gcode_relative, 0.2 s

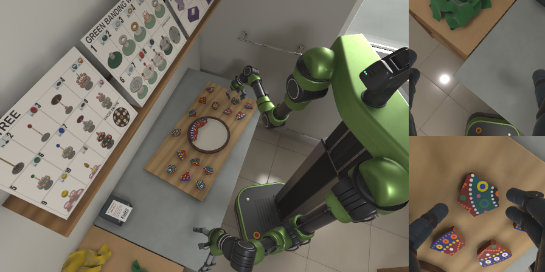R 203 -668 59, -1 0 -100, -100 6 1, 66, tips 0 -42 145, 12 41 147, -12 41 147. L 575 259 316, 57 4 -82, 7 -100 0, 126, tips 0 75 145, 12 -74 147, -12 -74 147. Base. Camera 579 374 1357, -8 -51 -86, -99 15 0

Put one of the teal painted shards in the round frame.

T1 G91 G1 X0.1 Y-0.3 Z-9.4 A0.0 B0.0 C0.0 S56.4
T1 M100 (thumb) 0.0 1.0 0.0
T1 M100 (index) 0.0 -1.0 0.0
T1 M100 (middle) 0.0 -1.0 0.0
